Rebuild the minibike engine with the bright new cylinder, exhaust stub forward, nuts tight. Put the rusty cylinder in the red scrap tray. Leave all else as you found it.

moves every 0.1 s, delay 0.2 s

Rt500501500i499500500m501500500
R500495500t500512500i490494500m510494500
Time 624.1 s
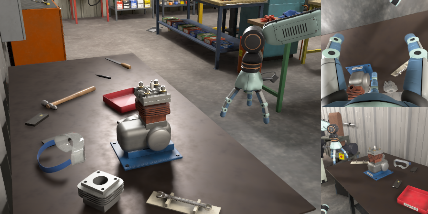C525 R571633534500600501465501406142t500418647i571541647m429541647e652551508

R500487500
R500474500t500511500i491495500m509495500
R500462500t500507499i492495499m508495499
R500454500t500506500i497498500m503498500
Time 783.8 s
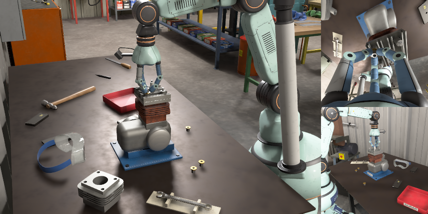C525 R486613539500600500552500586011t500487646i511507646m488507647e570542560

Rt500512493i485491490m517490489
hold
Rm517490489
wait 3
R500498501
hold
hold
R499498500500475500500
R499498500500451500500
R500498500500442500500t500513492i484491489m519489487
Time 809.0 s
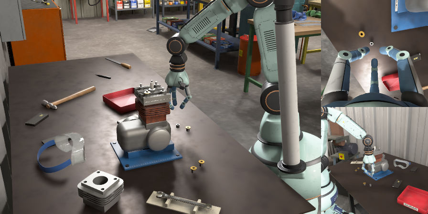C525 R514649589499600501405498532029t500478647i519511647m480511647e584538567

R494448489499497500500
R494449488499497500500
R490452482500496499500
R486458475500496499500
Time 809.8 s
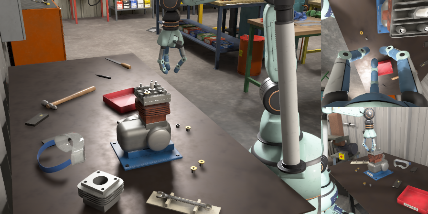C525 R506608574499600502402499522029t500478647i519511647m480511647e592536565

R474495453499497500500
R475495453499497500500
R478500457499497500500
R481506464500497500500
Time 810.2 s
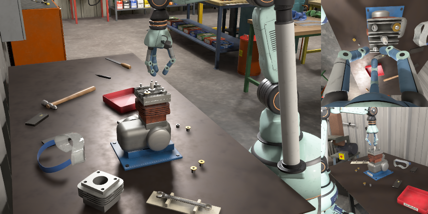C525 R494603554499600501402499518029t500478647i519511647m480511647e581539564

R489512480500497500500
R496515494
R500510500
hold
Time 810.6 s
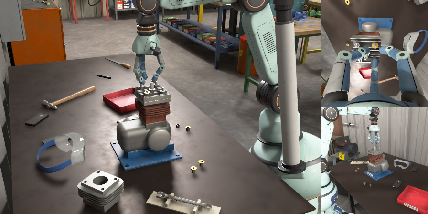C525 R486605539500600502401500514029t500478647i519511647m480511647e570542560

hold
hold
hold
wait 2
R500505500
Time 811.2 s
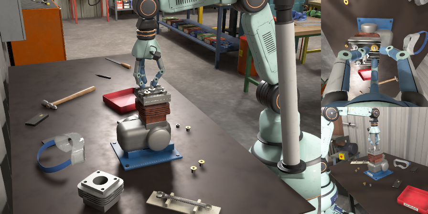C525 R486608539500600501401499513029t500478647i519511647m480511647e570542560

R500511500
R500515500
R500515500
R500512500
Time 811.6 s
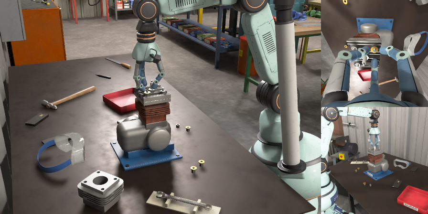C525 R486611539500600501401499513029t500478647i519511647m480511647e570542560

R500509500
R500505500
hold
hold
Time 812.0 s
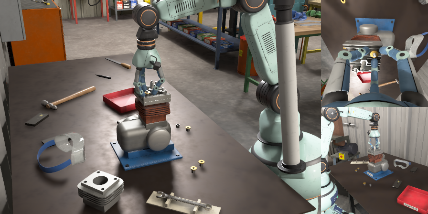C525 R486616539500600501401499513029t500478647i519511647m480511647e570542560

Rt500506500i495497500m505497500
hold
Rt500506500
Rt500506500i495497500m505497500
Rt500501500i499499500m505497500
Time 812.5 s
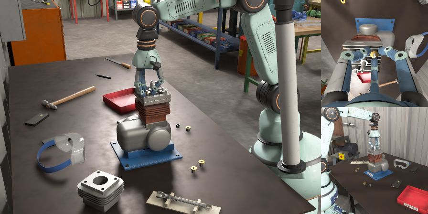C525 R486616539499600501401499513020t500483647i516509647m484509647e570542560

Rt500504498i496497498m504498498
Rt500505497i494496496m505497496
hold
hold
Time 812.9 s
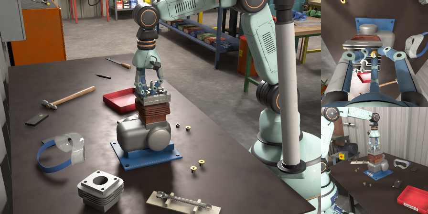C525 R486616539499600501401499513017t500484647i515508647m486508647e570542560

Rt500504498
hold
hold
R500494500
R500488500
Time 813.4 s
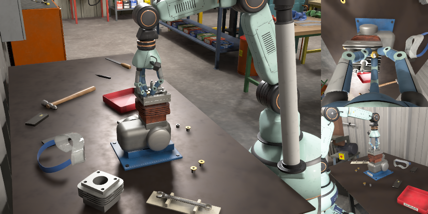C525 R486616539500600501401499513017t500484647i515508647m485508646e570542560

R500479501
R501473504
R509478518
R518487534
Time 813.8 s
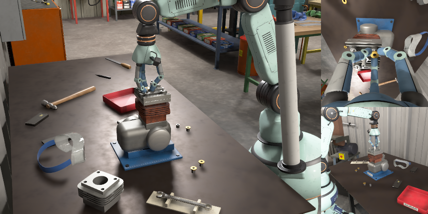C525 R486609539499600501401499513017t500484647i514508647m485508646e571542560

R524494544
R526500547500500500500
R525504547
R525506547i494498498m505498499
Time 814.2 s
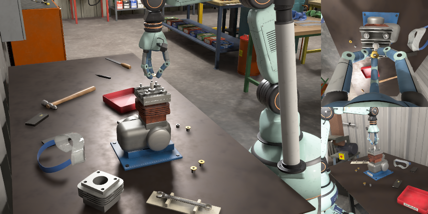C525 R494604554499600501401499513017t500484647i514508647m485508646e583538565

R524511544
R523518542
R519529536
R514539528
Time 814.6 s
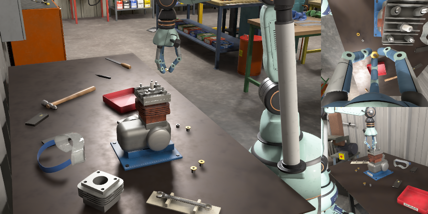C525 R504607572499600500401499513017t500485647i514509647m485509647e591537565

R510548520
R507550514
R506551512
R507552512
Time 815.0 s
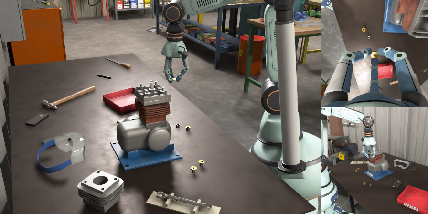C525 R511623585499600501401499513017t500485647i514509647m485509647e593536565

R507551512
R506550512
R505547510
R504544508m506497497
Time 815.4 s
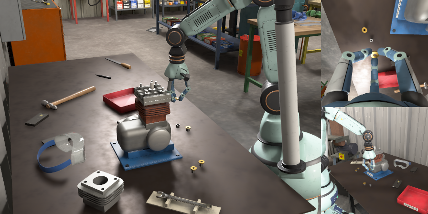C525 R515649591500600501401500513017t500485647i514509647m485509647e582539568

R502533505
R501522502
R501510500
hold
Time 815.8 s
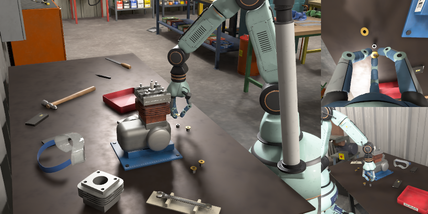C525 R516666594500600501401500513017t500485647i514509647m485509647e573542571

hold
hold
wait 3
R500505500
R500510499
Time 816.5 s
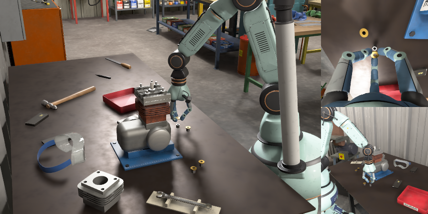C525 R516667593500600501401499513017t500485647i514509647m485509647e573542571

R500513499
R500513500
R500510500
R501506500t500503499i496497498m504498498
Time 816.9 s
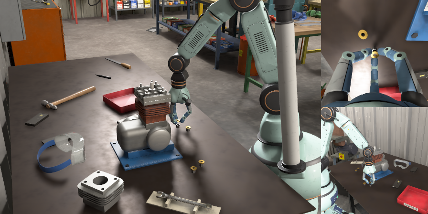C525 R516672593500600501401500513017t500485647i514509647m485509647e569543573

R501503500t500501499i499499499m501499499
Rt500499500i501501500m499501500
Rt500497500i503502500m497502500
Rt500495500i504503500m496503500
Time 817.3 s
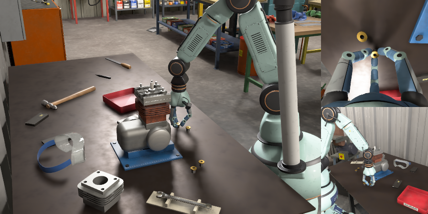C525 R516674593500600501401499513017t500484647i515509647m485509647e568544573

Rt500494500i504502500m495502500
Rm497501500
Rm499500500
hold
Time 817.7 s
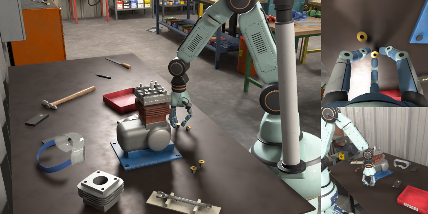C525 R516674593500600501401499513026t500480647i518511647m482511647e568544573

hold
R500494500t500503499i496497498m504498498
R499486500t500504499i494496498m506497498
R499477498500496500500t500502499i497498498m503499499
R498469496500491500500t500500501i501501501m499501501
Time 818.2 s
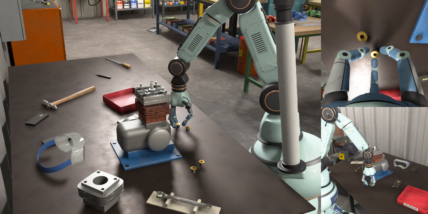C525 R516673593500600501401499513029t500478647i519511647m481511647e569544573

R496459493500485500500
R494451490500480500500t500499501
R493448489500478500500
R493446489499477500500
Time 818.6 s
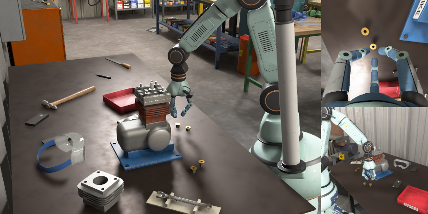C525 R515659591499600501400499500024t500480647i517510646m483510646e578540569

R494446489499477499500
R494446489500476499500
R493446488500476500500
R491448487500476500500
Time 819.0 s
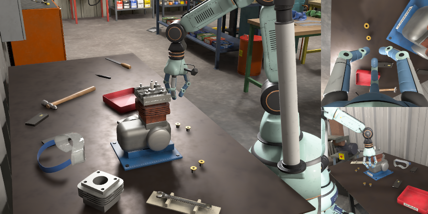C525 R512633586499600501407499462026t500479647i518511647m482511646e591536565

R488451480500475499500
R483459472500475499500
R478469463500474500500
R474480457499475500500
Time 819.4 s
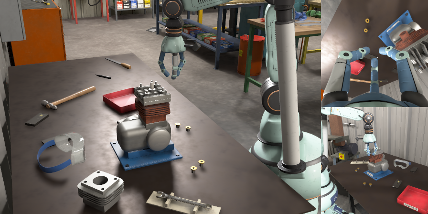C525 R509613580499600501424500435026t500479647i518511647m482511646e594536565

R473485454499476499500
R473489454500477499500
R476495459500478500500
R482502468499481501500
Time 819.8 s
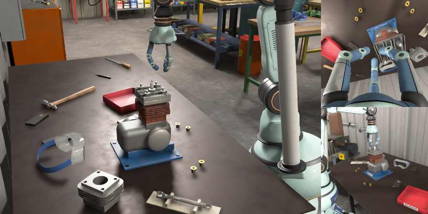C525 R497601560500600501458501409026t500479647i518511647m482511646e582538564

R490509482499486501500
R497513494499491500500
R500509500499495500500
hold
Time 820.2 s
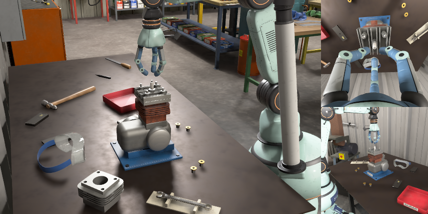C525 R490602549499600501481501402026t500479647i518511647m482511646e576540563

R500500500
hold
hold
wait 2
R500506501
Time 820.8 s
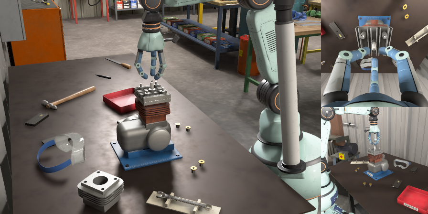C525 R490605549499600501485500401026t500479647i518511647m482511646e576540563

R500512502
R500514502
R500513501
R500512500
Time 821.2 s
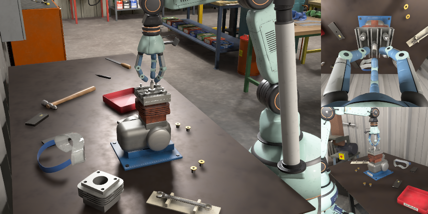C525 R490608549499600501485500401026t500479647i518511647m482511646e576540563

R500510500
R500506500
hold
hold
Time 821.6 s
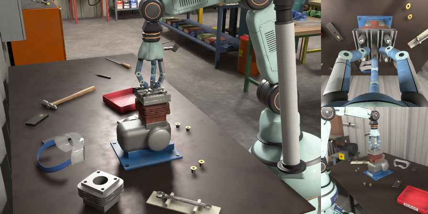C525 R490613549499600501485500401026t500479647i518511647m482511646e575540563

R500500500t500506500i495497500m504497500
hold
Rt500506500i495497500
Rt500506500i495497500m504498500
Rt500506500i495497500m504498500
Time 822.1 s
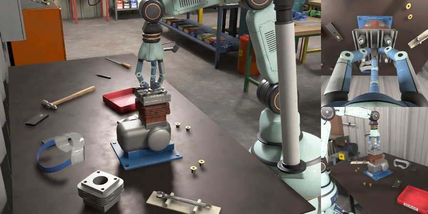C525 R490613549499600501485500401018t500484647i514509647m485508647e576540563

Rt500506500i495497500m504498500
Rt500501499i499499499m505497500
Rm505497500
Rt500509496i489493494m509495495
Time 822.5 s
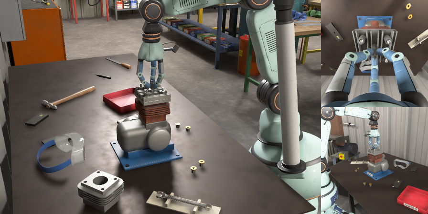C525 R490613549499600501485500401010t500488648i511507648m488507647e576540563

Rt500517492i480488488m516491489
Rt500517492i480488488
Rm516491489
hold
hold
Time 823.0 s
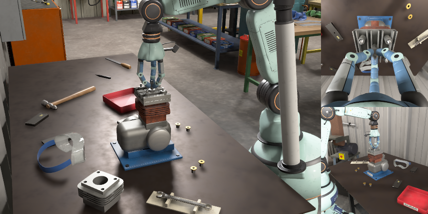C525 R490613549499600501485500401006t500490647i510507647m490506646e576540563

R500495500
R500489500
R500486500t500516491i480487487m517490488
R500485500t500517490i478486484m519489486
R500484500t500519489i476484482m521488484
R500484500t500520488i475484481m522487483
